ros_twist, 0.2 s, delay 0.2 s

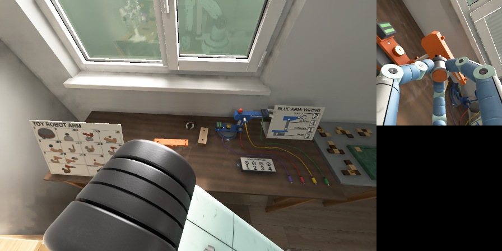R 265 350 189, 98 16 -14, 21 -87 45, 20, tips 0 -17 145, 15 9 145, -16 9 146. Base. Camera 52 215 724, 63 4 -78, 6 -100 0

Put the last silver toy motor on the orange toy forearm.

twist: {linear: {x: 0.069, y: -0.002, z: -0.032}, angular: {x: 0.05, y: -0.21, z: -0.25}}
gripper: {position: 0.005}
thumb: {thumb_x: 0.000, thumb_y: 0.000, thumb_z: 0.000}
index: {index_x: 0.000, index_y: 0.000, index_z: 0.000}
middle: {middle_x: 0.000, middle_y: 0.000, middle_z: 0.000}
cmd_vel: {linear: {x: 0.000, y: 0.000}, angular: {z: 0.00}}
